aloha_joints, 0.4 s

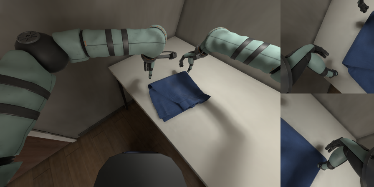R joints 87 68 -69 83 105 -71 33, 642 -268 842, -17 -8 -98, 90 38 -19, 48, tips 13 9 105, 18 70 105, 3 70 105. L joints 110 29 -79 84 104 -103 121, 565 -45 880, -21 -2 -98, -97 -14 21, 56, tips 12 -5 104, 18 -74 105, 3 -74 105. Torso joints 139. Base. Head 0 42. Camera 215 -2 1231, 53 0 -84, 0 -100 0
[1.915, 0.503, -1.381, 1.469, 1.816, -1.796, 2.104, 0.69, 0.012, -0.005, 0.104, 0.018, -0.074, 0.105, 0.003, -0.074, 0.105, 1.522, 1.186, -1.212, 1.457, 1.833, -1.234, 0.581, 0.60, 0.013, 0.009, 0.105, 0.018, 0.070, 0.105, 0.003, 0.070, 0.105, 0.139, 0.000, 0.000, 0.000, -0.001, 0.732]

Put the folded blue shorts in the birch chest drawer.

[1.922, 0.370, -1.423, 1.343, 1.766, -1.788, 2.194, 0.70, 0.013, -0.004, 0.104, 0.018, -0.074, 0.105, 0.003, -0.074, 0.105, 1.483, 1.174, -1.206, 1.457, 1.783, -1.172, 0.560, 0.60, 0.013, 0.009, 0.105, 0.018, 0.070, 0.105, 0.003, 0.070, 0.105, 0.139, 0.000, 0.000, 0.000, -0.001, 0.732]
